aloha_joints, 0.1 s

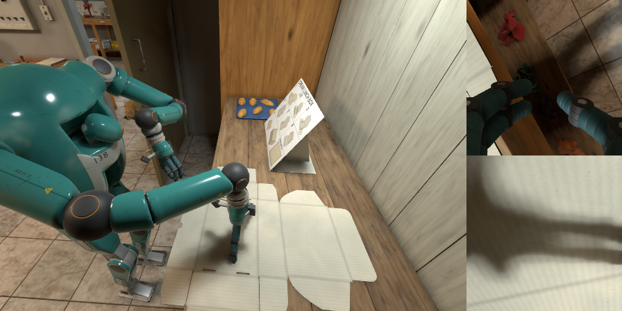R joints 76 30 -58 55 66 -83 -42, 613 -148 8, 13 -1 -99, 18 98 1, 126, tips 0 -90 136, 12 89 138, -12 86 139. L joints 50 35 -55 134 41 -101 57, 335 40 32, 34 -20 -92, -79 47 -39, 24, tips 0 21 146, 12 -20 146, -12 -20 146. Torso joints 487. Base. Camera 614 -509 599, -8 78 -62, 99 11 2
[0.868, 0.608, -0.960, 2.338, 0.707, -1.758, 0.994, 0.19, 0.000, 0.021, 0.146, 0.012, -0.020, 0.146, -0.012, -0.020, 0.146, 1.321, 0.516, -1.012, 0.951, 1.154, -1.448, -0.738, 1.00, 0.000, -0.090, 0.136, 0.012, 0.089, 0.138, -0.012, 0.086, 0.139, 0.487, 0.000, 0.000, 0.000]

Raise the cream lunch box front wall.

[0.873, 0.609, -0.957, 2.341, 0.708, -1.761, 0.994, 0.19, 0.000, 0.021, 0.146, 0.012, -0.020, 0.147, -0.012, -0.020, 0.147, 1.320, 0.486, -1.006, 0.950, 1.190, -1.507, -0.710, 1.00, 0.000, -0.085, 0.139, 0.012, 0.083, 0.141, -0.012, 0.084, 0.140, 0.486, 0.000, 0.000, 0.000]
